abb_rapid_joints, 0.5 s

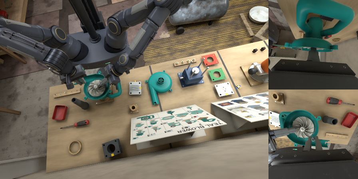R joints 5 28 46 108 -37 71 -133, 358 -55 235, 1 -1 -100, 21 -98 1, 12. L joints 44 39 53 128 11 17 -91, 363 38 174, 14 -81 -57, 98 18 0, 0. Torso joints 526. Base. Camera 714 242 888, -36 -3 -93, 19 98 -10
T_ROB_R: MoveAbsJ [4.8,28.2,45.8,108.4,-37.3,70.7,-133.5], vmax, fine, tool0;
T_ROB_R: g_MoveTo 11.9;
T_ROB_L: MoveAbsJ [43.6,39.4,53.2,128.1,10.8,16.9,-91.5], vmax, fine, tool0;
T_ROB_L: g_MoveTo 0.0;
Set_torso [525.6];
Set_base [0.0,0.0,0.0];

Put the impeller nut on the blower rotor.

T_ROB_R: MoveAbsJ [-2.0,38.4,45.5,103.0,-43.0,71.2,-137.3], vmax, fine, tool0;
T_ROB_R: g_MoveTo 0.0;
T_ROB_L: MoveAbsJ [43.6,39.4,53.2,128.1,10.8,16.8,-91.4], vmax, fine, tool0;
Set_base [0.2,0.2,0.0];
